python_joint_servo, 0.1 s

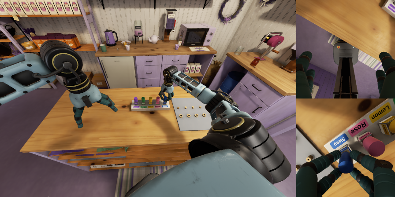R joints 29 56 -24 86 -120 96 165, 471 -427 97, 0 0 -100, 91 42 0, 14, tips 19 -15 131, 19 15 131, -19 15 131, -19 -15 131. L joints 104 18 -86 96 -76 97 -10, 409 8 313, 0 0 -100, 0 -100 0, 112, tips 19 66 131, 19 -66 131, -19 -66 131, -19 66 131. Torso joints 834. Head -33 47. Camera 112 -37 637, 57 -37 -73, -54 -84 0
right.servo_j([0.504, 0.980, -0.418, 1.494, -2.093, 1.680, 2.875])
right.gripper.move(0.014)
right.move_thumb(0.019, -0.015, 0.131)
right.move_index(0.019, 0.015, 0.131)
right.move_middle(-0.019, 0.015, 0.131)
right.move_ring(-0.019, -0.015, 0.131)
left.servo_j([1.811, 0.312, -1.503, 1.679, -1.328, 1.689, -0.182])
left.gripper.move(0.112)
left.move_thumb(0.019, 0.066, 0.131)
left.move_index(0.019, -0.066, 0.131)
left.move_middle(-0.019, -0.066, 0.131)
left.move_ring(-0.019, 0.066, 0.131)
torso.move(0.834)
head.move(-0.575, 0.821)

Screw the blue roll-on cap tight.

right.servo_j([0.514, 0.990, -0.423, 1.504, -2.082, 1.689, 2.813])
right.gripper.move(0.029)
right.move_thumb(0.019, -0.024, 0.131)
right.move_index(0.019, 0.024, 0.131)
right.move_middle(-0.019, 0.024, 0.131)
right.move_ring(-0.019, -0.025, 0.131)
